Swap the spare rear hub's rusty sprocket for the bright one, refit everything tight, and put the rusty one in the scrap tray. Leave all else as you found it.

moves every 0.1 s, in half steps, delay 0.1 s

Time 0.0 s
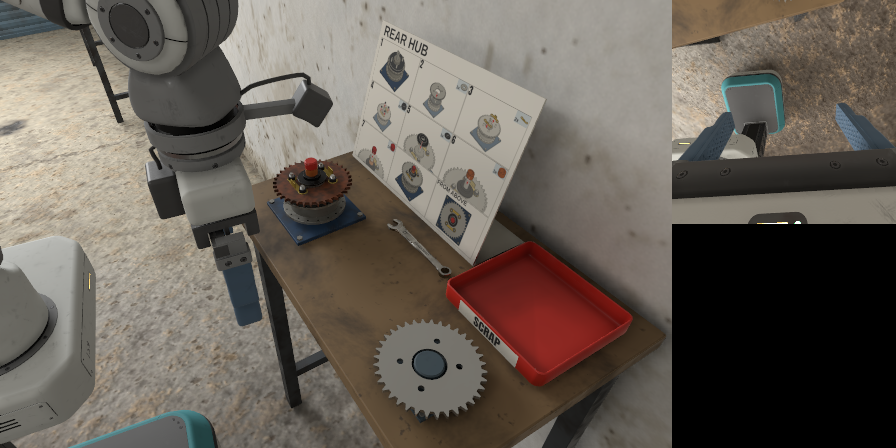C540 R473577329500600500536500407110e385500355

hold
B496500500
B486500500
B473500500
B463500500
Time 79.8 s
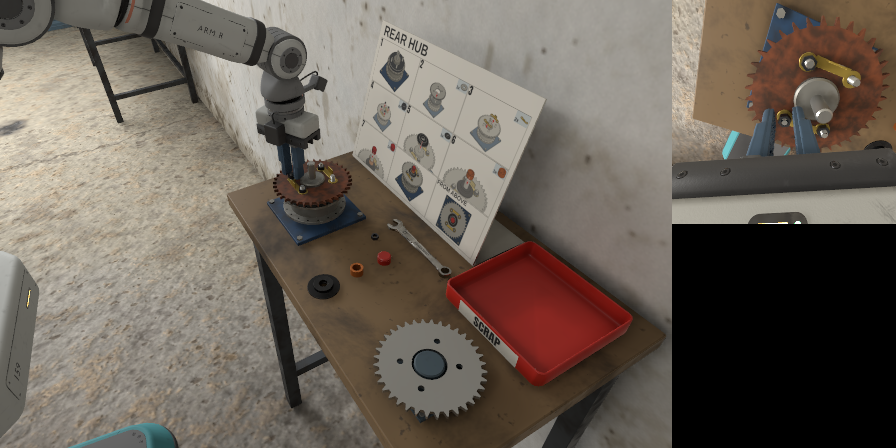C540 R474628442500600500567500426018e405531393

R500500503500436500500
R497500502502386499500
R495500504502374499500
R496500501500374500497
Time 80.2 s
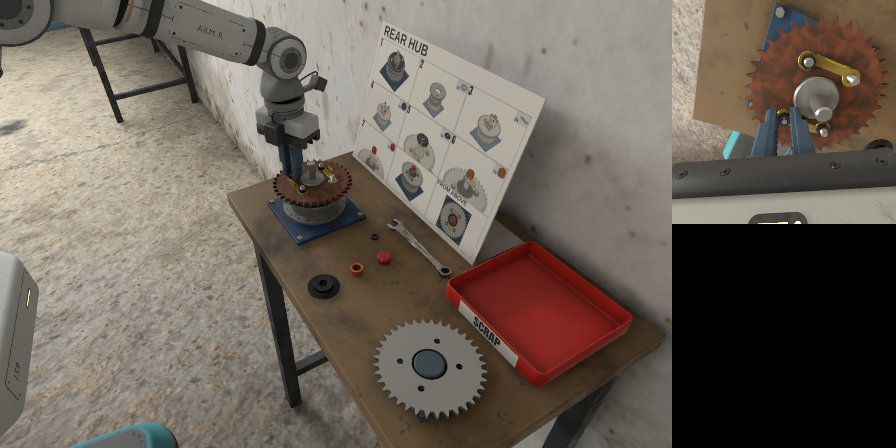C540 R473627442500600500592500461012e404530393

R496500501500376500497
R494500499500376500497
R494500499500376500500
R496500498501376502500
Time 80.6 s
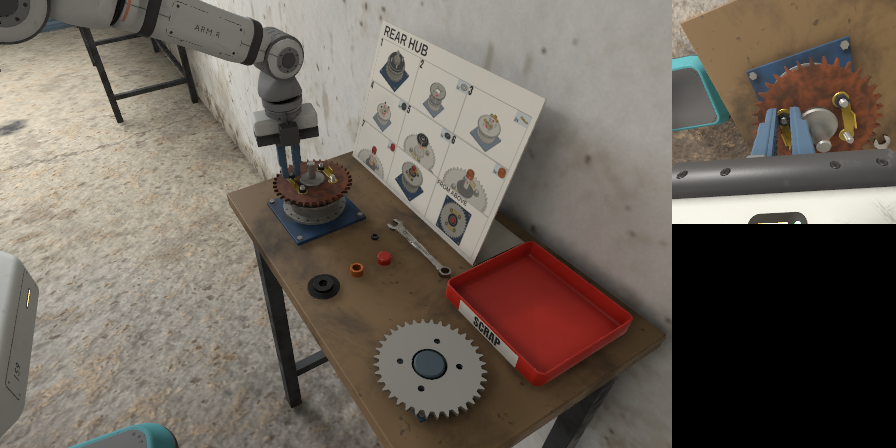C540 R473627442500600500588500548012e403530393

R496500498501392502506
R500500500500474500500
R501500502500566500500
R502498503500614500500
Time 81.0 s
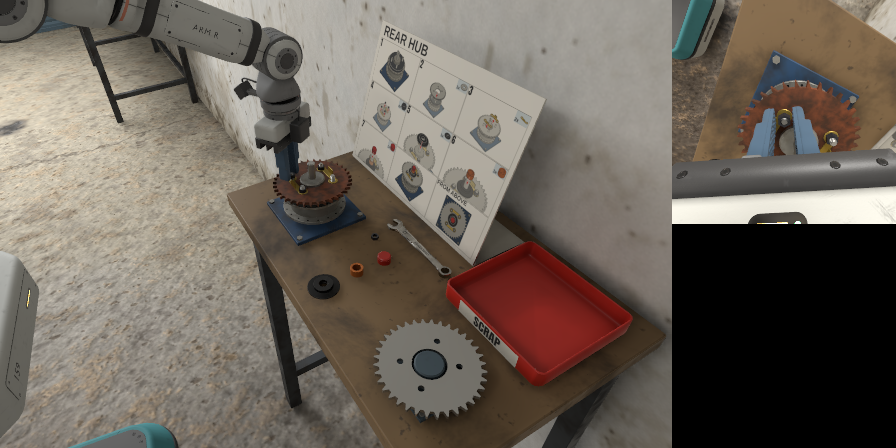C540 R472627442500600500553500585018e403530393

R504498502500624500500
R504500502500624500500
R504500499500624500500
R504500499500624500500
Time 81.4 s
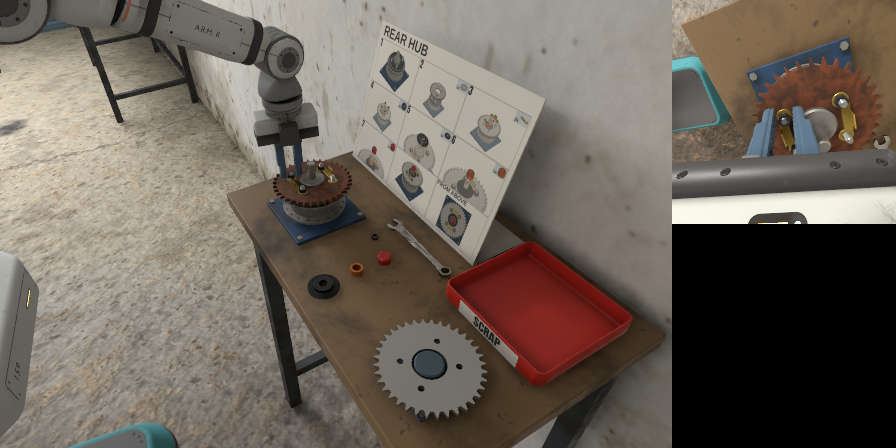C540 R473627442500600500600500505018e404530393

R503500498498624501500
R503500498498624501500
R505498496500608500491
R502498499500526500500
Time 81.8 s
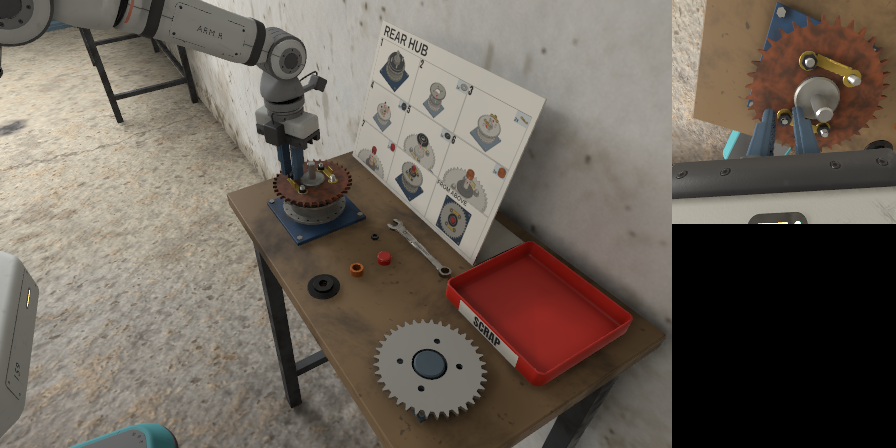C540 R474627442500600500575500433018e405531393

R498498501500436500500
R497500502500386500500
R497500502502376499500
R496500501502376499497
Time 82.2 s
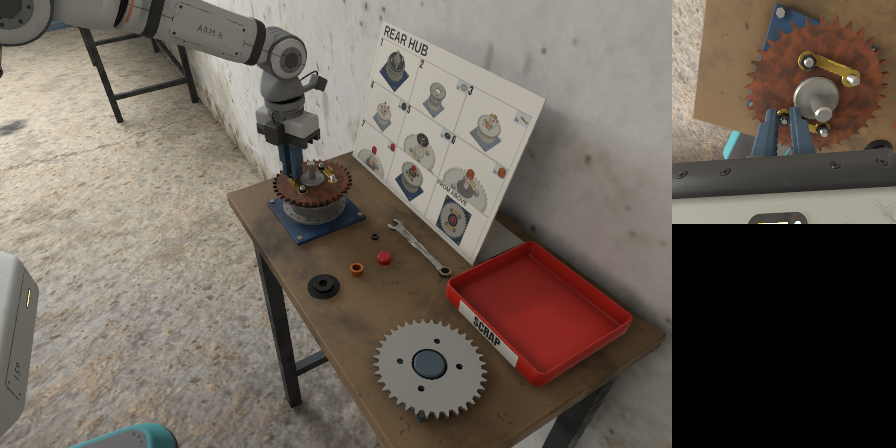C540 R474627442500600500587500451013e404531393

R496500501500376500497
R494500499500376500497
R496500498500374500505
R496500498500374500500
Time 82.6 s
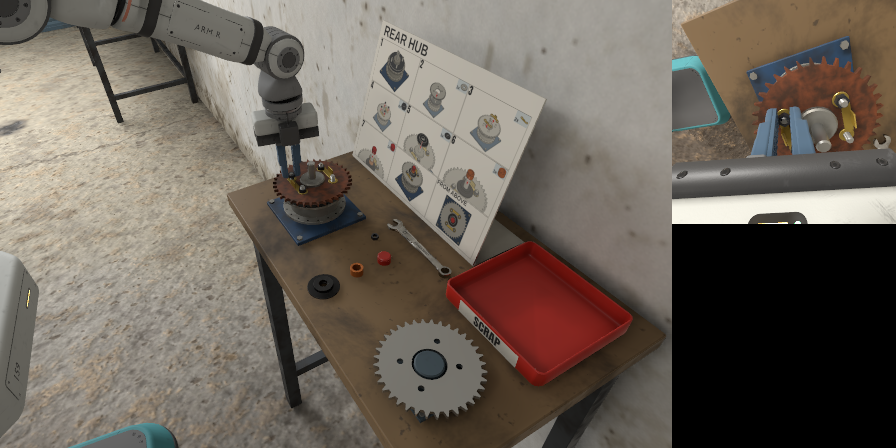C540 R473627442500600500593500537012e404530393

R498500497500384500500
R499496498500426500500
R499494498
R500494500
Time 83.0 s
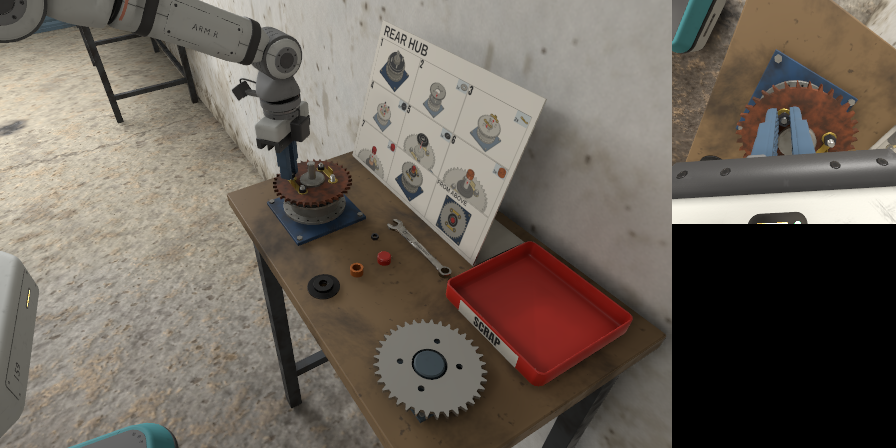C540 R472627441500600500541500591012e403529393

R500496500500500500500
hold
hold
R500482497
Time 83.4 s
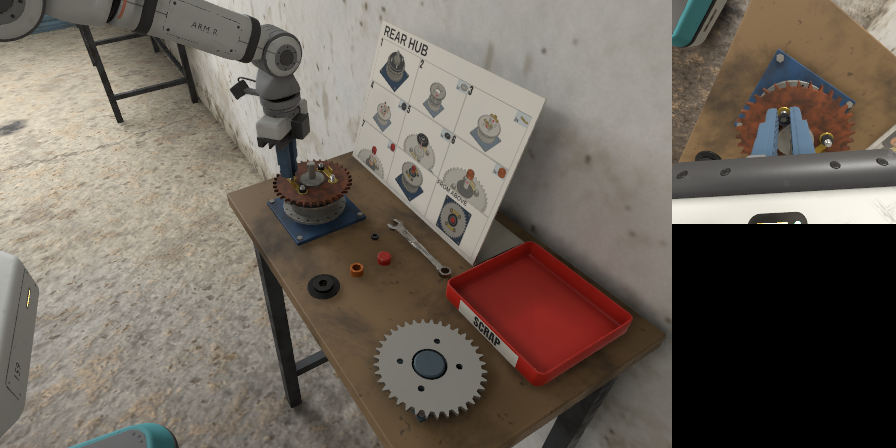C540 R472626441500600500539500592012e403529393

R505464494500504500500
R523450478500516500500
R542452459501532502500
R563470441501544502500
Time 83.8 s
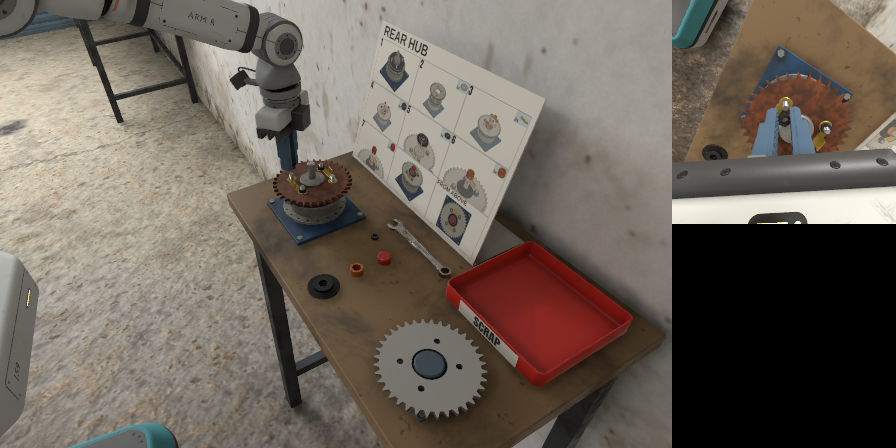C540 R474620440500600500544500590012e403528391

R571492431500552500500
R573518431499554498500
R570536433499550498500
R562556439500540500500
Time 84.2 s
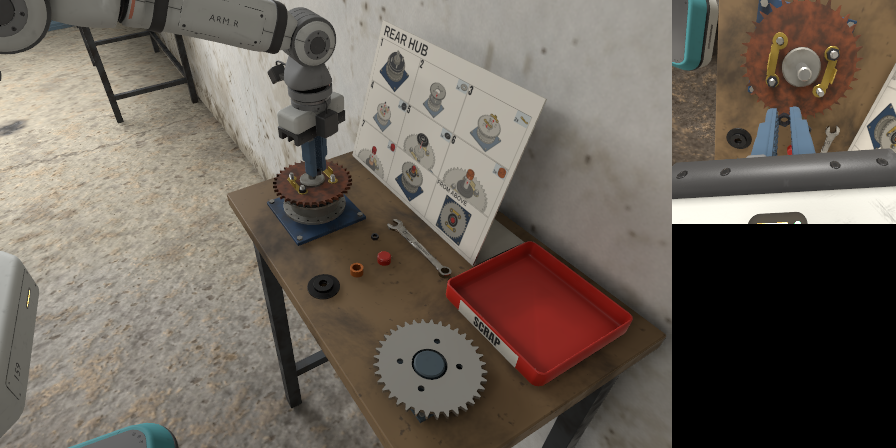C540 R490619425500600500575500566012e412533384

R554572448500532500500
R540584463499522498500
R527588475499512498500
R512578486
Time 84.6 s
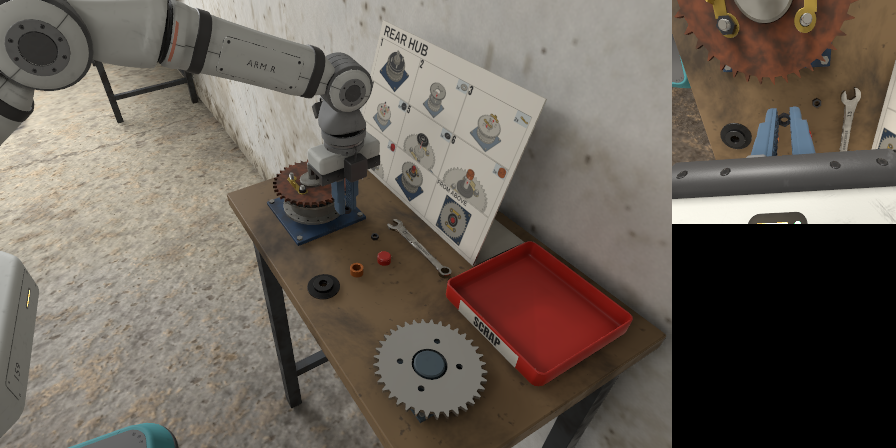C540 R500634415500600500587500549012e421542383

R505566494
R500548497
R500534500500500500510
R500518500500500500509
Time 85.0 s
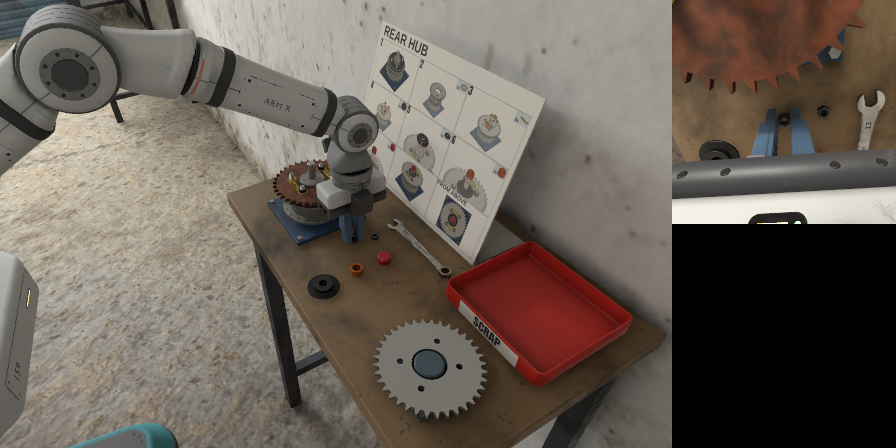C540 R501647414500600500588500548012e424547383

R500506500
hold
hold
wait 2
R500478500
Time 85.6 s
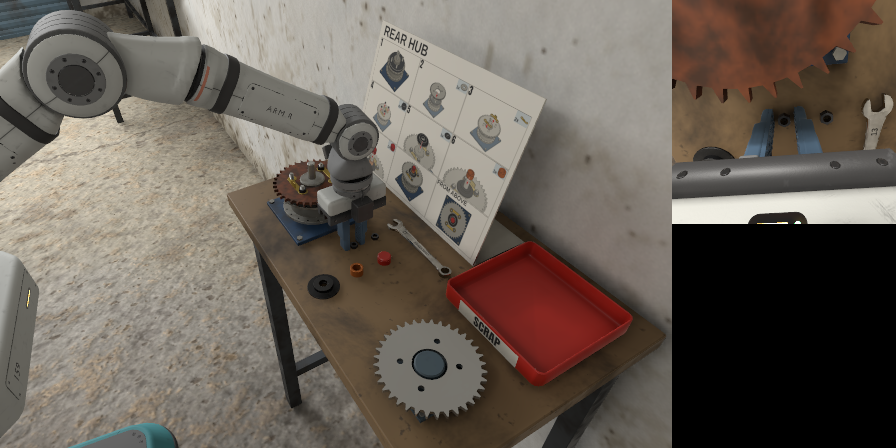C540 R501648414500600500588500548021e424548383

R498454501500506500500
R494430505500530500500
R486422508500558500500
R484430512500582500500
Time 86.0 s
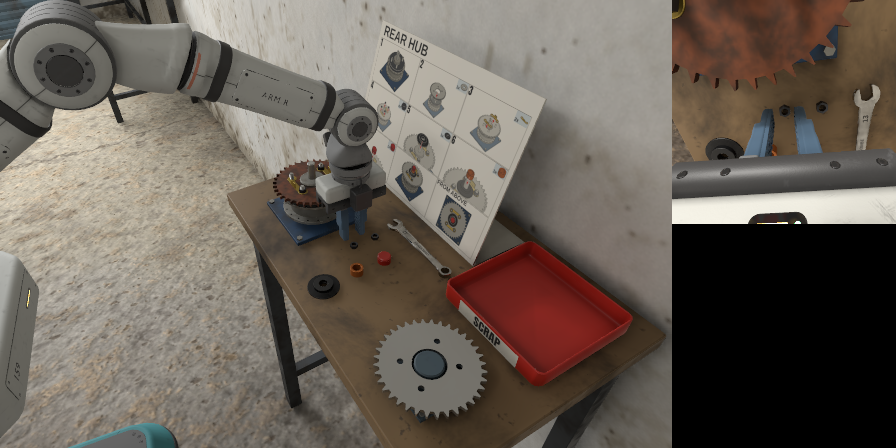C540 R501638414500600500594500535021e421542382

R480448513500596500500
R481464514500604500500
R481472514500604500500
R480476513498604501500
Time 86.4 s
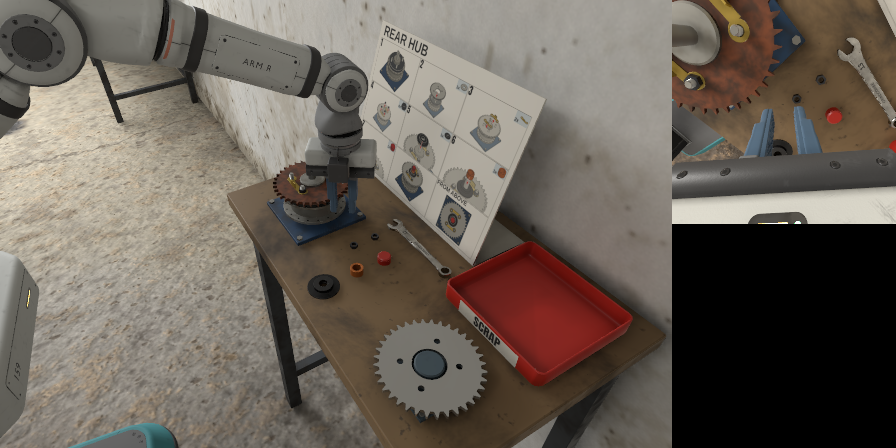C540 R497629417500600500597500476021e417537382

R480482513498604501500
R481484514500604500500
R481484514500604500500
R480486513500604500500
